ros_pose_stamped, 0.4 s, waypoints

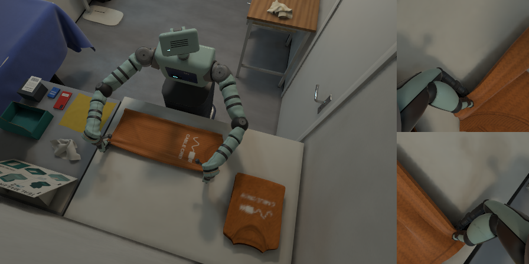R 608 -313 30, -61 0 -80, 80 0 -61, 0, tips 12 30 105, 18 41 105, 3 42 105. L 609 297 29, -60 0 -80, -80 0 60, 0, tips 13 -31 105, 18 -42 105, 3 -42 106. Base. Camera 950 332 1315, -40 -11 -91, -28 96 1
right_pose: {position: {x: 0.6079, y: -0.3130, z: 0.0298}, orientation: {x: -0.671, y: -0.669, z: 0.227, w: 0.225}}
right_gripper: {position: 0.0000}
right_thumb: {thumb_x: 0.0121, thumb_y: 0.0297, thumb_z: 0.1049}
right_index: {index_x: 0.0181, index_y: 0.0408, index_z: 0.1051}
right_middle: {middle_x: 0.0027, middle_y: 0.0422, middle_z: 0.1054}
left_pose: {position: {x: 0.6087, y: 0.2975, z: 0.0290}, orientation: {x: 0.670, y: -0.671, z: -0.222, w: 0.226}}
left_gripper: {position: 0.0000}
left_thumb: {thumb_x: 0.0126, thumb_y: -0.0307, thumb_z: 0.1050}
left_index: {index_x: 0.0180, index_y: -0.0420, index_z: 0.1055}
left_middle: {middle_x: 0.0030, middle_y: -0.0417, middle_z: 0.1055}
base: {forward: 0.0000, left: 0.0000, turn_left: 0.000}

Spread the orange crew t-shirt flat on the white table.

right_pose: {position: {x: 0.6132, y: -0.3132, z: 0.0276}, orientation: {x: -0.670, y: -0.670, z: 0.225, w: 0.227}}
right_thumb: {thumb_x: 0.0189, thumb_y: 0.0724, thumb_z: 0.0770}
right_index: {index_x: 0.0135, index_y: 0.0123, index_z: 0.0863}
right_middle: {middle_x: 0.0051, middle_y: 0.0273, middle_z: 0.0963}
left_pose: {position: {x: 0.6152, y: 0.2966, z: 0.0269}, orientation: {x: 0.672, y: -0.669, z: -0.227, w: 0.222}}
left_thumb: {thumb_x: 0.0196, thumb_y: -0.0745, thumb_z: 0.0760}
left_index: {index_x: 0.0140, index_y: -0.0128, index_z: 0.0864}
left_middle: {middle_x: 0.0048, middle_y: -0.0269, middle_z: 0.0966}
base: {forward: 0.0007, left: 0.0000, turn_left: 0.000}
